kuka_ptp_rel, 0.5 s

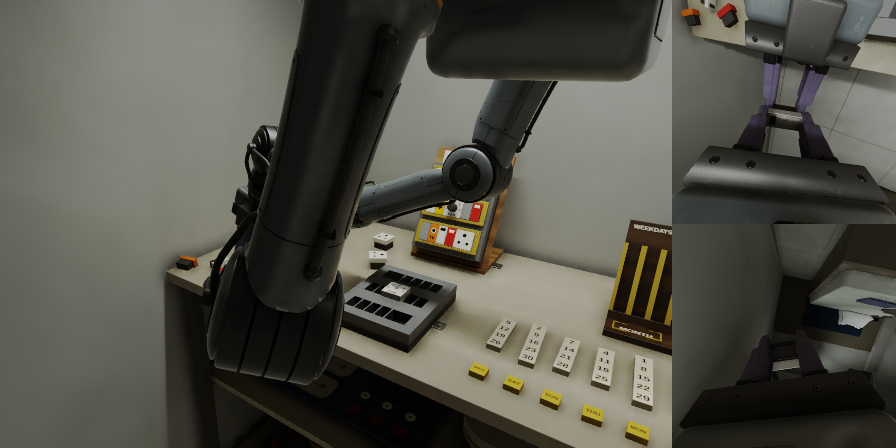R joints 11 -5 8 61 -83 -20 -42, 435 38 145, 11 96 -26, -93 1 -37, 35. L joints 9 15 -51 110 24 -90 118, 422 48 176, 37 -1 -93, -93 1 -37, 44. Torso joints 595. Base. Camera -105 532 500, 55 -76 -35, -81 -58 -1

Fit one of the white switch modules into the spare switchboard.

R: GRIP(51.7)
L: PTP_REL {A1 -0.03, A2 -0.02, A3 0.04, A4 -0.02, A5 -0.02, A6 0.03, A7 -0.05}
L: GRIP(33.7)
